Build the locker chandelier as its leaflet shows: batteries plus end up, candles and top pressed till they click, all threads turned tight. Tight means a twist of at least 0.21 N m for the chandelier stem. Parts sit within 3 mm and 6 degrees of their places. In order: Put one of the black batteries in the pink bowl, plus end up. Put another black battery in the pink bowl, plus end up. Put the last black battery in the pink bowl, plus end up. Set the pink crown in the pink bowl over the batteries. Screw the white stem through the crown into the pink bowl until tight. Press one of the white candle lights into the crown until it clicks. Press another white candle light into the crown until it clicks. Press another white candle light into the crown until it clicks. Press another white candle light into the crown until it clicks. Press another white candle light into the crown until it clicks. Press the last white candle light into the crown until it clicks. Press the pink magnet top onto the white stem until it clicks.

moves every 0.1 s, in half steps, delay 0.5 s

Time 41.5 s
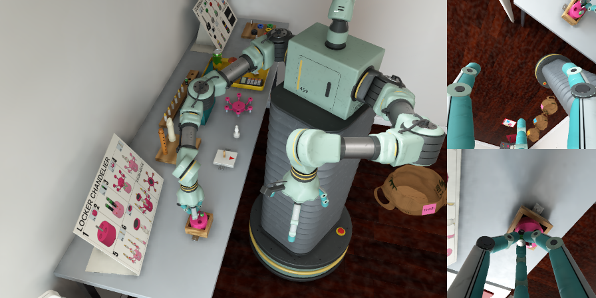C546 R473783443500600500597500475010t500487646i511506646m488507646e484701509 L550704390500600500429500570142t500582647i571459647m429459647e619656405

R502508504
R502506504
hold
hold
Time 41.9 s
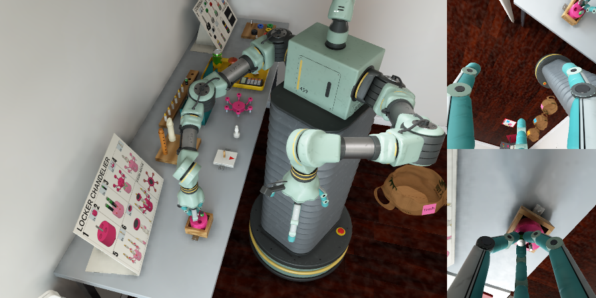C546 R473785443500600500597500475010t500487646i511506646m488507646e485702509 L550704390500600500429500570142t500582647i571459647m429459647e619656405

hold
R502496504t500503499i496498498m504498498
R502492504t500501500i499500500m501500500
R502482504t500498500i501501500m499501500
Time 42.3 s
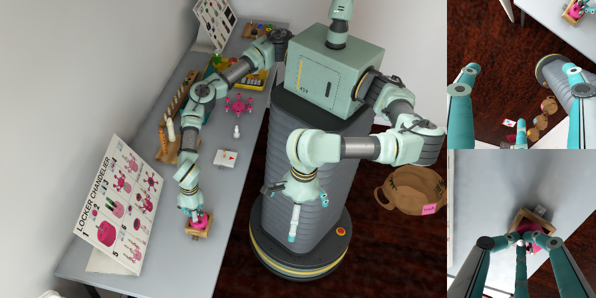C546 R473787443500600500597500475010t500487646i511506646m488507646e485703509 L550704390500600500429500570142t500582647i571459647m429459647e619656405

R501468506t500497500i502501500m498501500
R500452512t500496499i503502499m497502499
R496440523t500493500i508504500m493504500
R493444554t500494500i507504500m495503500
R488452586
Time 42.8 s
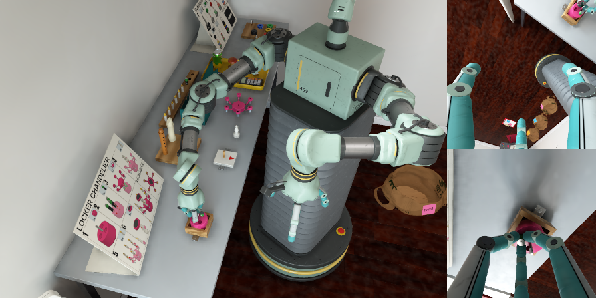C546 R473786443500600500597500475012t500486647i512506647m487507647e485703509 L550704390500600500429500570142t500582647i571459647m429459647e619656405

R483462616501500502500t500498500
R480466627
R480468631
R480470631
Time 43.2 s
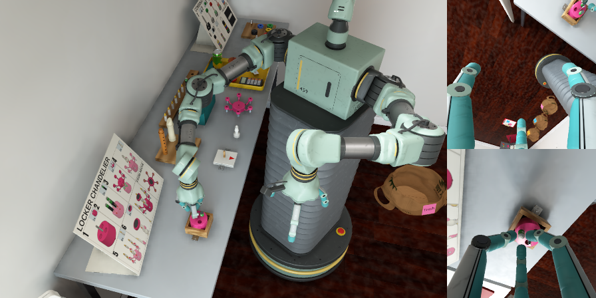C546 R473779445500600500597500475023t500481646i516509646m483510646e483699511 L550704390500600500429500570142t500582647i571459647m429459647e619656405

R480472631
R480474631
R481476633
R481474633e491480621
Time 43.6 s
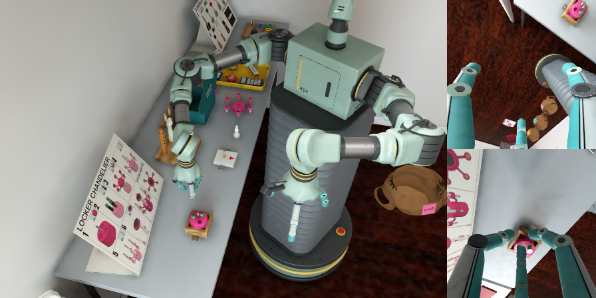C546 R470772464499600500597501475028t500478646i520511647m481511646e472691528 L550704390500600500429500570142t500582647i571459647m429459647e619656405

R483474632e499478619
R482474630
R482478630
R482478630
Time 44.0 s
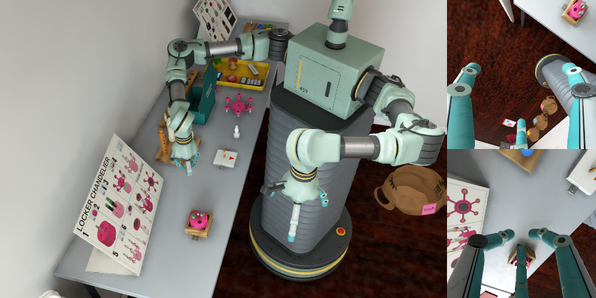C546 R466767489499600500597501475028t500478646i520511647m481511646e464686557 L550704390500600500429500570142t500582647i571459647m429459647e619656405

R482478630
R483478632
R483480632
R483484632
